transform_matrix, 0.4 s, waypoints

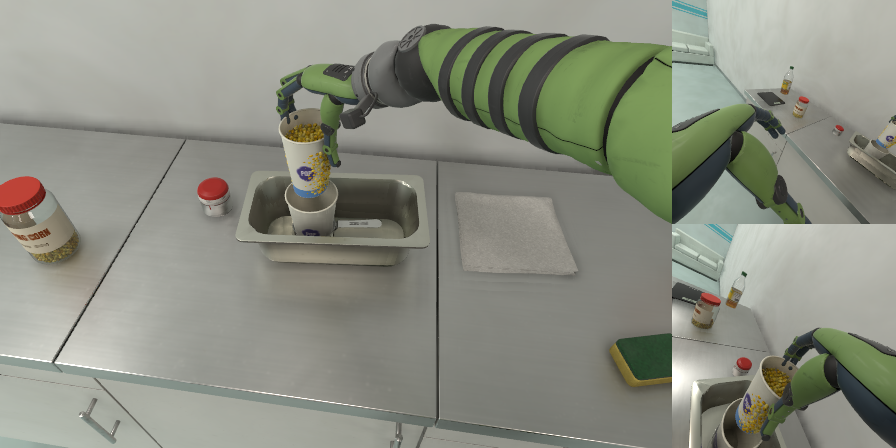R 905 -302 254, 33 5 -94, 93 18 33, 85, tips 15 -8 145, 23 92 144, 6 92 144. L 562 234 294, 30 -67 -68, -93 -37 -5, 118, tips 15 27 141, 23 -110 144, 6 -110 144. Camera 435 -1 675, 54 -39 -74, -60 -80 -1
right matrix: -0.185 0.927 0.326 0.905 0.983 0.179 0.049 -0.302 -0.013 0.330 -0.944 0.254; gripper: 0.085; thumb: 0.015 -0.008 0.145; index: 0.023 0.092 0.144; middle: 0.006 0.092 0.144
left matrix: 0.219 -0.929 0.298 0.562 -0.647 -0.367 -0.669 0.234 0.731 -0.046 -0.681 0.294; gripper: 0.118; thumb: 0.015 0.027 0.141; index: 0.023 -0.110 0.144; middle: 0.006 -0.110 0.144

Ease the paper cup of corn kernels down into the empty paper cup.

right matrix: -0.185 0.927 0.327 0.903 0.983 0.179 0.050 -0.302 -0.013 0.330 -0.944 0.202; gripper: 0.071; thumb: 0.015 -0.004 0.146; index: 0.023 0.089 0.144; middle: 0.006 0.090 0.144
left matrix: 0.218 -0.929 0.299 0.562 -0.647 -0.367 -0.669 0.234 0.731 -0.047 -0.681 0.294
